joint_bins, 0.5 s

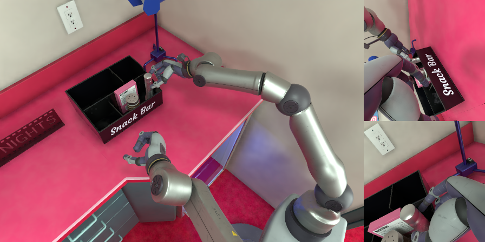R joints -2 40 64 -11 20 69, 775 -255 129, 49 69 -53, 72 -66 -20, 17, tips 17 23 137, 25 79 138, 5 36 98, -11 31 88. L joints -26 26 102 -60 3 -36, 642 30 171, 85 13 -51, -6 99 14, 32, tips 16 -14 137, 26 -88 138, 6 -37 98, -11 -31 88. Camera 364 262 851, 25 -49 -84, -87 -50 3

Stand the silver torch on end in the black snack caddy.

135 113 132 145 137 109 138 128 105 128 131 150 128 128 128 128 128 128 128 128 128 128 126 128 129 77 128 128 128 128 128 128 128 128 128 128 128 128
